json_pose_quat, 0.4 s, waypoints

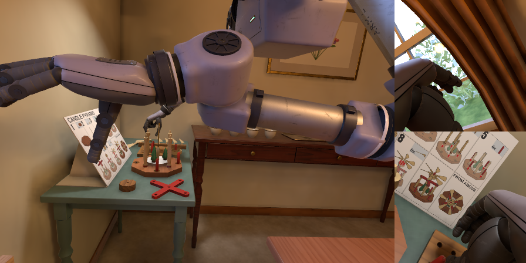R 403 -586 134, 4 1 -100, 100 0 4, 27, tips 15 26 124, 22 68 125, 5 68 125, -11 40 66, -27 37 59. L 388 333 342, 61 -1 -79, -77 -26 -58, 96, tips 15 12 123, 26 -105 124, 5 -106 125, -16 -106 122, -40 -102 103. Base. Camera 225 601 406, -6 -98 -20, -100 4 7
{"right": {"position": [0.403, -0.586, 0.134], "rotation": [0.008, 0.708, 0.706, 0.018], "gripper": 0.027, "thumb": [0.015, 0.026, 0.124], "index": [0.022, 0.068, 0.125], "middle": [0.005, 0.068, 0.125], "ring": [-0.011, 0.040, 0.066], "little": [-0.027, 0.037, 0.059]}, "left": {"position": [0.388, 0.333, 0.342], "rotation": [0.191, -0.751, 0.577, -0.258], "gripper": 0.096, "thumb": [0.015, 0.012, 0.123], "index": [0.026, -0.105, 0.124], "middle": [0.005, -0.106, 0.125], "ring": [-0.016, -0.106, 0.122], "little": [-0.040, -0.102, 0.103]}, "base": [0.000, 0.000, 0.000]}

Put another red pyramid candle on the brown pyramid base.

{"right": {"position": [0.404, -0.629, 0.087], "rotation": [0.011, 0.706, 0.708, 0.015], "index": [0.023, 0.068, 0.125], "ring": [-0.012, 0.041, 0.065], "little": [-0.027, 0.038, 0.059]}, "left": {"position": [0.389, 0.333, 0.342]}}
